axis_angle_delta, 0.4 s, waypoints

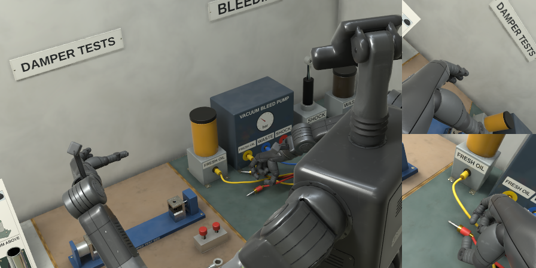R 438 -323 46, 6 32 -95, 98 -18 0, 12, tips 17 28 106, 18 66 107, 7 43 74, -10 40 66, -21 39 59. L 589 140 387, 14 -97 -17, -96 -18 21, 96, tips 15 12 123, 21 -106 124, 4 -106 125, -13 -107 122, -28 -104 102. Base. Camera -305 806 1124, 55 -63 -54, -79 -61 -8

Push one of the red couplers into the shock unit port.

right position: 0.5 -0.3 -2.7; rotation: -0.97 0.18 -0.18 3.5; gripper: 1.2; thumb: 0.0 0.0 0.0; index: 0.0 0.0 0.1; middle: 0.0 0.0 0.0; ring: 0.0 0.0 0.0; little: 0.0 0.0 0.0
left position: 0.1 0.1 0.0; rotation: -0.95 -0.32 0.07 0.1
base: 0.0 0.0 0.0
